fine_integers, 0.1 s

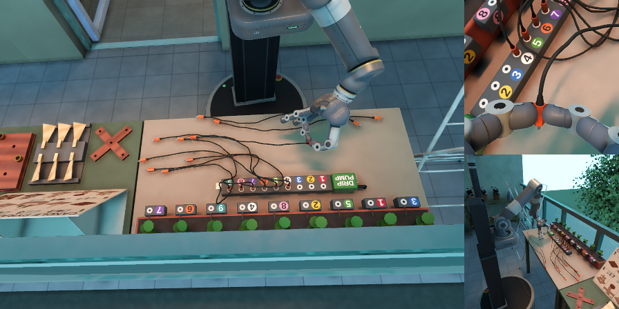R 550 77 121, 37 -50 -78, -91 -36 -20, 4, tips 0 -16 158, 30 114 166, 0 11 160, -30 107 170. Base. Camera 961 -172 1009, -42 0 -91, 13 99 -7
54999,7728,12110,22565,-16418,9358,351,0,-1629,15762,3034,11360,16605,0,1052,16006,-3034,10737,16954,0,0,0

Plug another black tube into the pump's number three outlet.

57292,6739,12703,22000,-14823,10998,0,0,-429,15062,3034,10860,16905,0,-750,14907,-3034,10337,17154,2,0,5
